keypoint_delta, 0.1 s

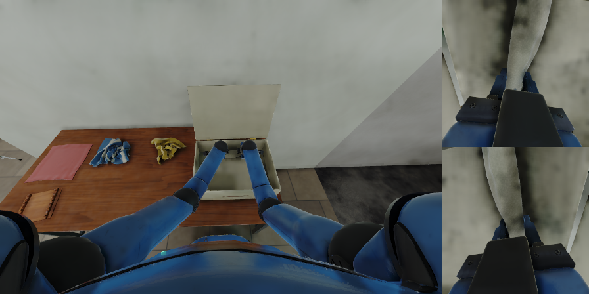R 142 807 552, -1 89 46, -3 -46 89, 36. L -3 808 548, -1 89 45, 3 45 -89, 36. Base. Camera 858, 0 80 60, 100 0 0

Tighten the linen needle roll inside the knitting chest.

R500492501 L500492501 B500500500
